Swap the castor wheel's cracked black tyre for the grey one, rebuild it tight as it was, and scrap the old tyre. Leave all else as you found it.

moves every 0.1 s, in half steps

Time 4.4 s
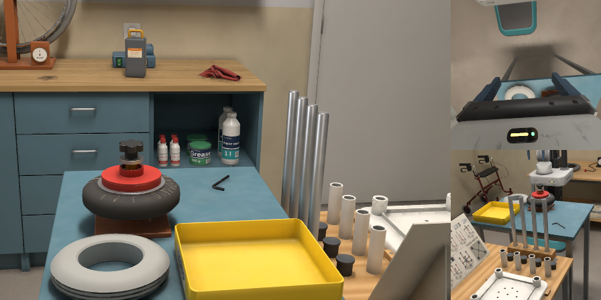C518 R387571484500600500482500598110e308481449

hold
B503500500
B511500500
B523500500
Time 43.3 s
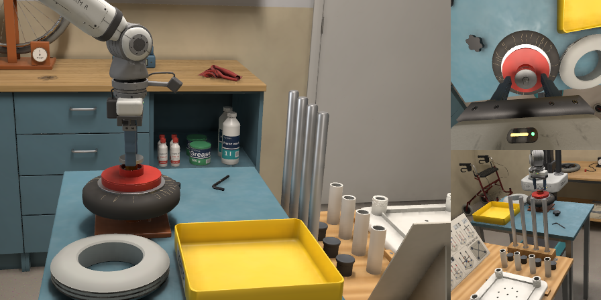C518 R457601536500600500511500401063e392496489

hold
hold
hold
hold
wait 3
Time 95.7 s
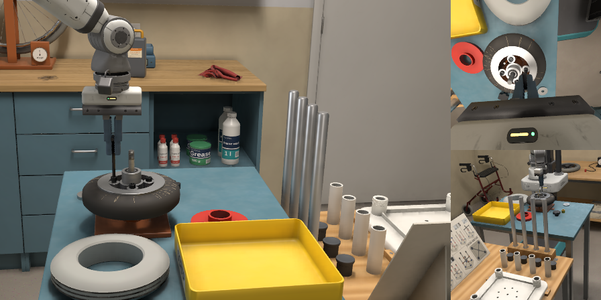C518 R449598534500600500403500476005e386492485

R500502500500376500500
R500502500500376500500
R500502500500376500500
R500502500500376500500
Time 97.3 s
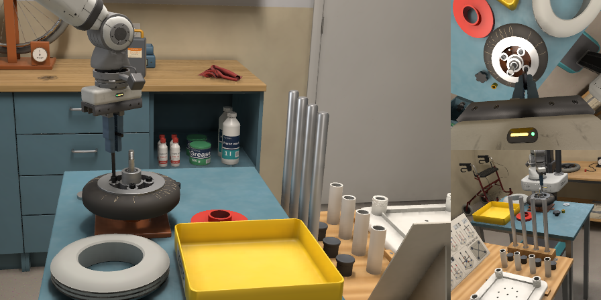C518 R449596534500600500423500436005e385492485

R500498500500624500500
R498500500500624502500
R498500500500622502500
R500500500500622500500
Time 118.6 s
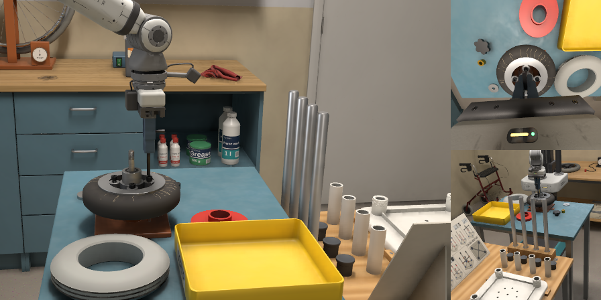C518 R466597538500600500516500401005e397499490

R502500500500618500500
R500500498500622500500
R498498498500624500500
R498498498500624500500
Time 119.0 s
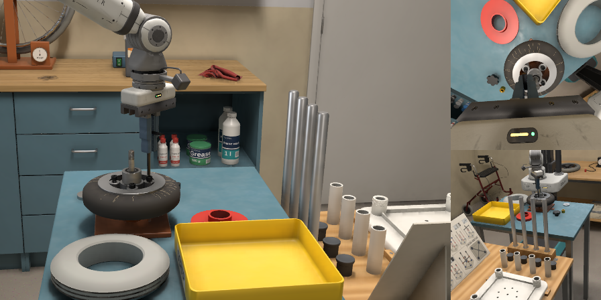C518 R466597538500600500435500424005e397499490

R500500500500624500500
R500500500500624500500
R500500500500624502500
R498500500500622502500
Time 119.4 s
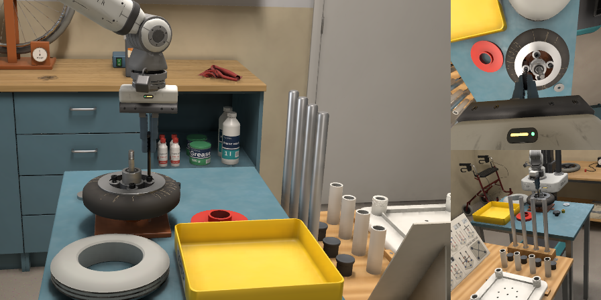C518 R466597538500600500400500502005e397499490

R500500500500622500500
R498500500500624500500
R498500500500624500500
R500500500500624500500
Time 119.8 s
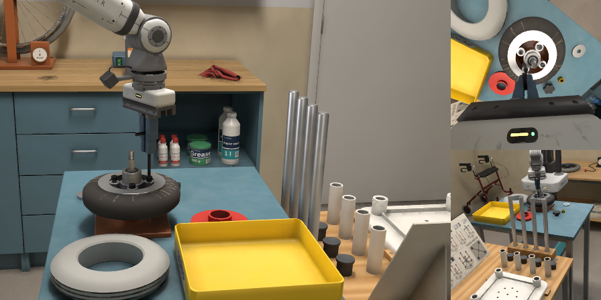C518 R466597538500600500438500578005e397499490

R500498500500624500500
R500498500500624500500
R500500500502624500500
R500500502502624500500
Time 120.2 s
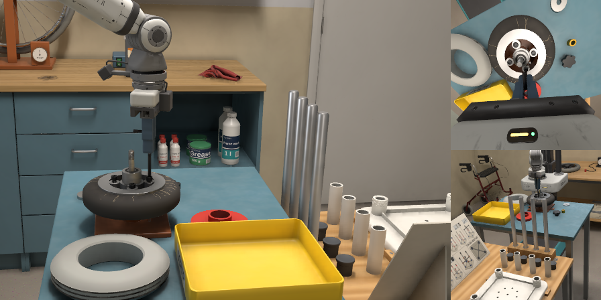C518 R466597538500600500521500598005e397499490

R500500500500624502500
R500498500500622502500
R500500500500622500500
R500498500500624500500
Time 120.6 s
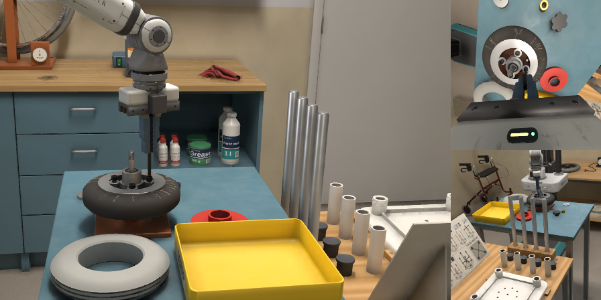C518 R466597538500600500588500547005e397499490

R500500500500624500500
R502500500500616500500
R500502500500574500500
R500504500500530500500
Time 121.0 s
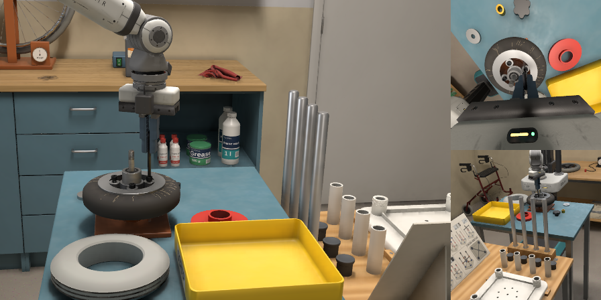C518 R466598538500600500599500483005e397499490

R500508500
R500510500
hold
hold
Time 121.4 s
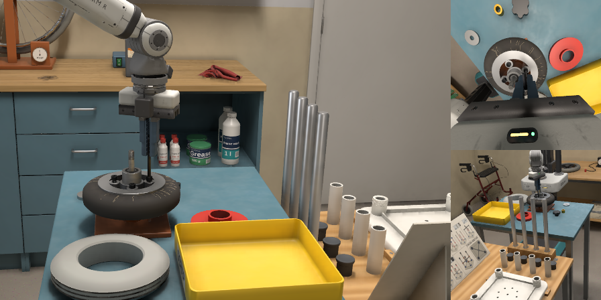C518 R466599538500600500598500482005e398500490

hold
R500500500500452500500
R498500500500402500500
R498500500500378498500
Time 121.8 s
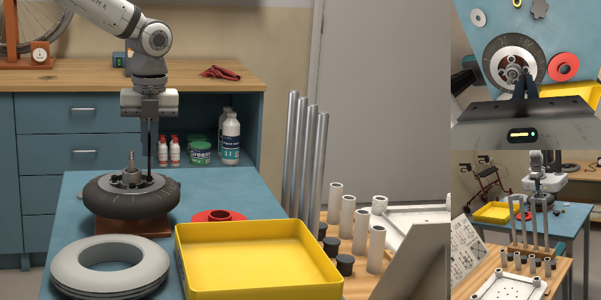C518 R466599538500600500597500526005e398500491

R500500500500378498500
R500500500500376500500
R500500500500376500500
R500500500500376500500
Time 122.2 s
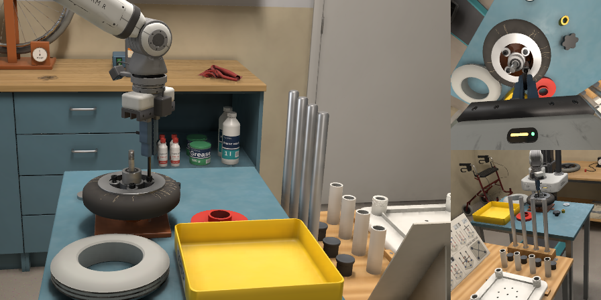C518 R466599538500600500542500591005e397500490

R500500500500376500500
R500500500500376500500
R500500500500376500500
R500500500500378498500
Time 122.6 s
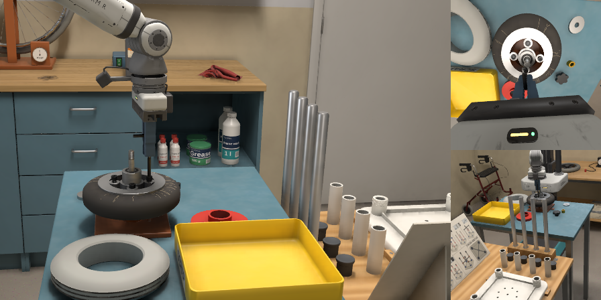C518 R466599538500600500457500590005e397500490

R500500500500378500500
R500500500502376500500
R500500500502376500500
R500500500500376500500
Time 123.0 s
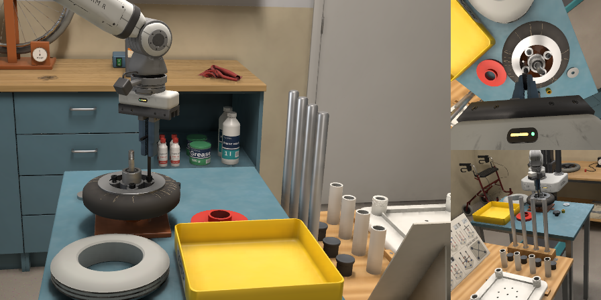C518 R466599538500600500403500525005e397500490

R500500500500376500500
R500500500500376500500
R500500500502376500500
R500500500500376500500
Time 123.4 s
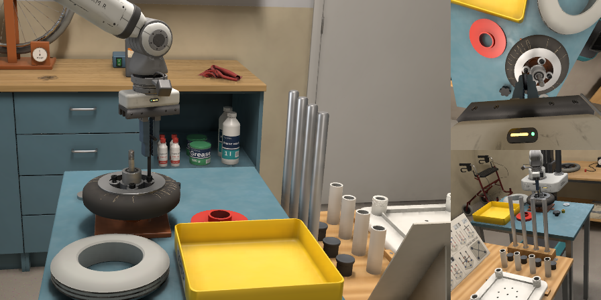C518 R466599538500600500419500441005e397500490

R500500500500376500500
R500500500500376498500
R500500500500378500500
R500500500500378500500
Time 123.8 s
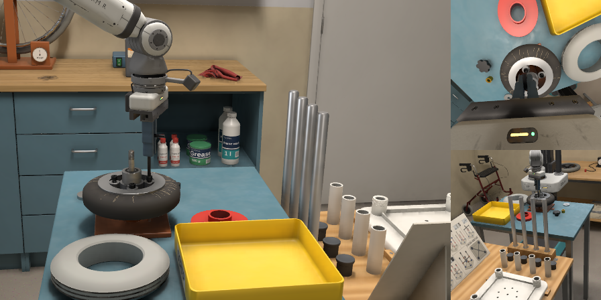C518 R466599538500600500494500400005e397500490

R500498500500384500500
R498492500500424500500
R498486500500478500500
R500486500500544500500
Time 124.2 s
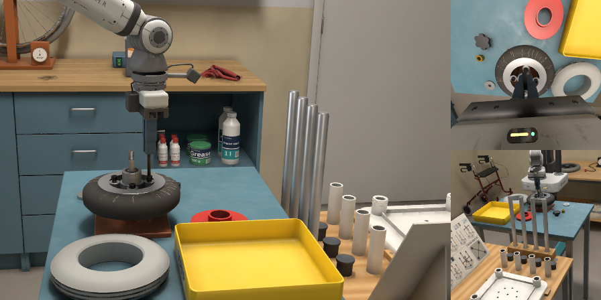C518 R466597538500600500533500405005e397499490

R500492498500594500500
R500500500500618500500
R500500500500622500500
R498500500500622500500
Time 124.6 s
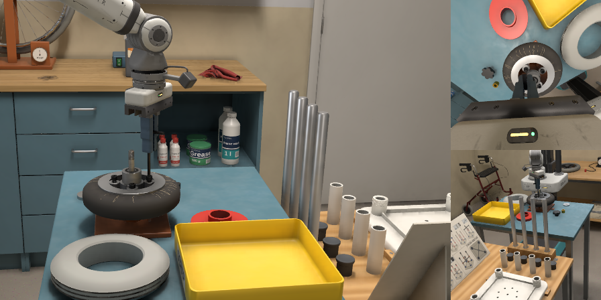C518 R466597538500600500453500412005e397499490

R500500498500624500500
R500500500500624500500
R500498500500624500500
R498500500500624502500
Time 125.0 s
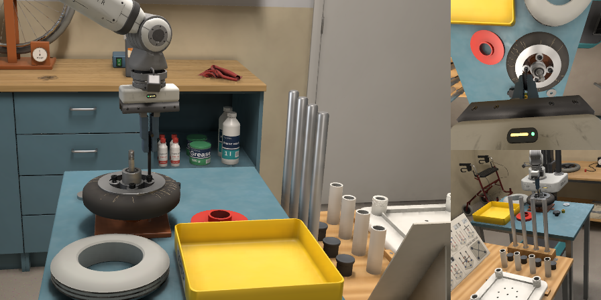C518 R466597538500600500402500480005e397499490

R498500500500624502500
R500500500500624500500
R500498500500624500500
R498498500500622500500
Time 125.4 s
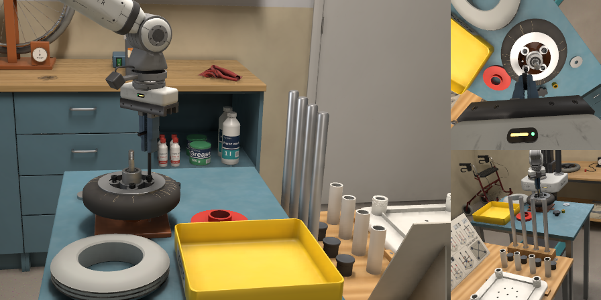C518 R466597538500600500422500563005e397499490

R498500500500622500500
R500500500500624500500
R500500500500624500500
R500500500500624500500
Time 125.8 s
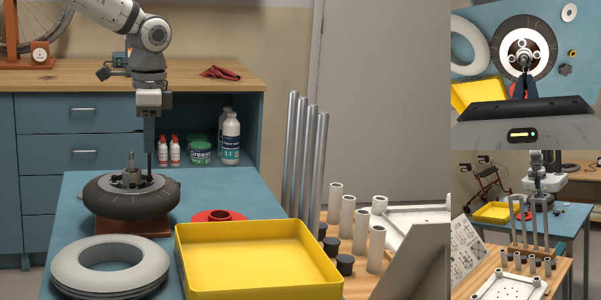C518 R466597538500600499499501600005e397499490

R500500502502624500500
R500500502502624500500
R500498500500624500500
R500500500500624502500
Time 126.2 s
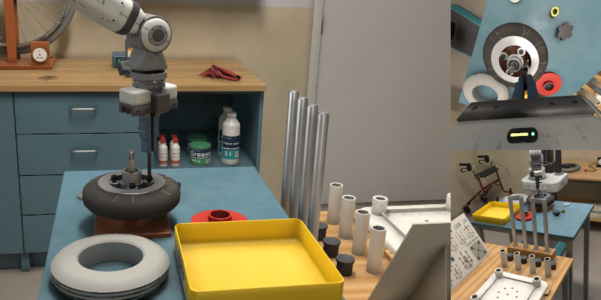C518 R466597538500600500576500564005e397499490

R500500500500622500500
R500500498500622500500
R500498500500616500500
R500500500500576500500
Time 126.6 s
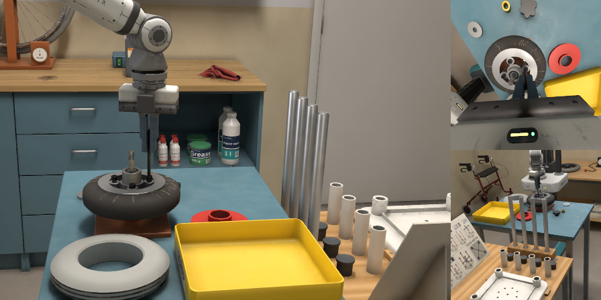C518 R466597538500600500599500487005e397499490

R500504500500530500500
R500508500
R500510500
hold
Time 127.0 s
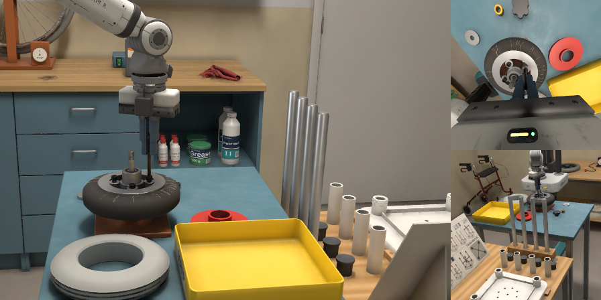C518 R466599538500600500598500482005e397500490

hold
hold
R500500500500452500500
R500500500500402500500
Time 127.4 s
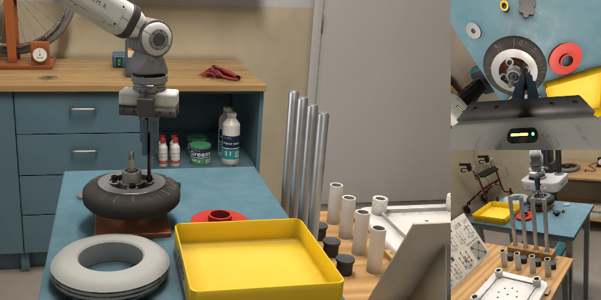C518 R466599538499600500600501504005e397500491

R500500500500378500500
R500500500500378498500
R500500500500376498500
R500500498500376500500
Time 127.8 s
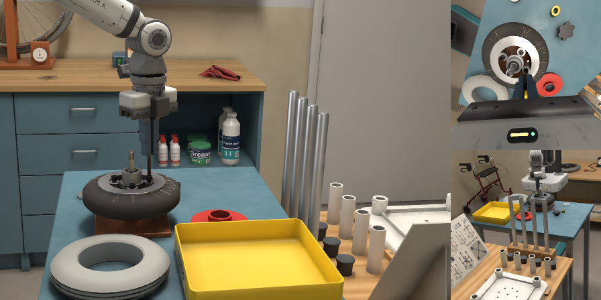C518 R466599538500600500561500579005e397500490

R500500498500376500500
R500500498500376500500
R500500500500376498500
R500500500500378500500
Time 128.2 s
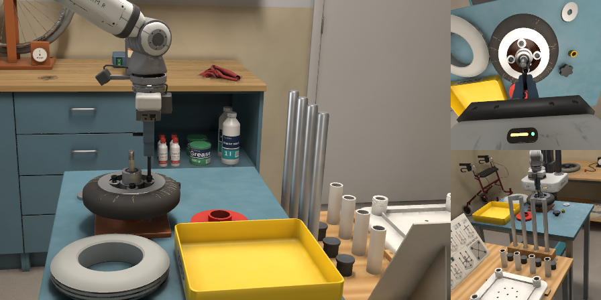C518 R466599538500600500488500599005e397500490

R500500500500378500500
R500500500500376500500
R500500500500376498500
R500500500500376500500
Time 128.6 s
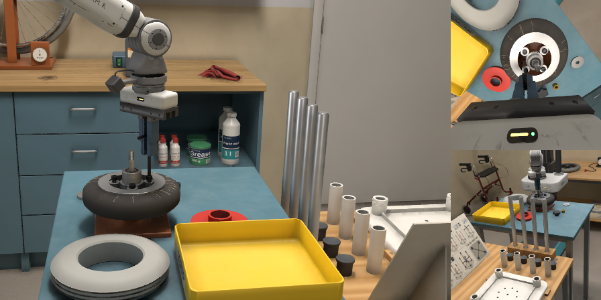C518 R466599538500600500411500545005e397500490

R500500500500376500500
R500500500500376500500
R500500500500376500500
R500500500500376500500
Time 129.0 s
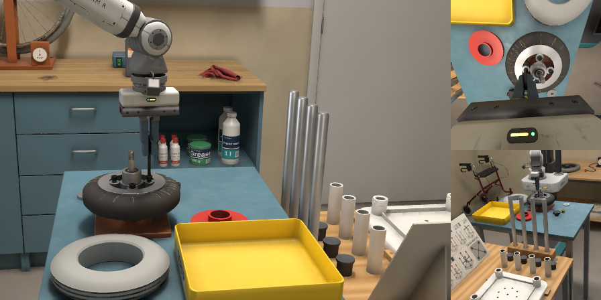C518 R466599538500600500405500470005e397500490

R500500500500376500500
R500500500500376500500
R500500500500376500500
R500500500500378500500
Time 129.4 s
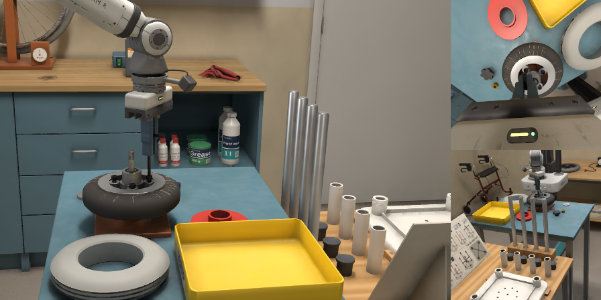C518 R466599538500600500473500404005e397500490

R500500500500378500500
R500498500500384500500
R500492500500424500500
R500486500500478500500
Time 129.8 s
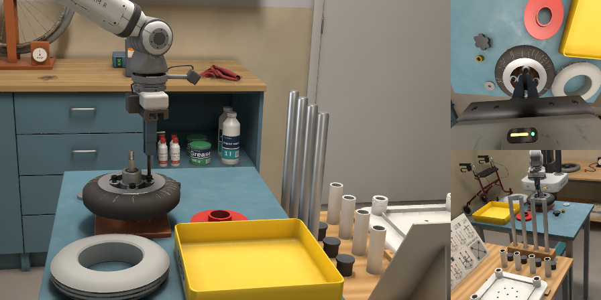C518 R466598538500600500537500407005e397500490

R500486500500544500500
R500494500500594500500
R500500500500618500500
R500500498500622500500
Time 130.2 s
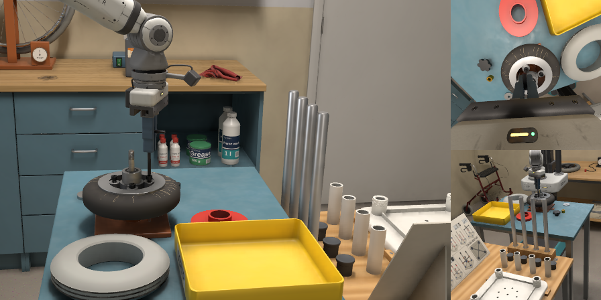C518 R466597538500600500473500404005e397499490

R498498498500624500500
R498498500500624500500
R500500500500624500500
R500500500500622500500
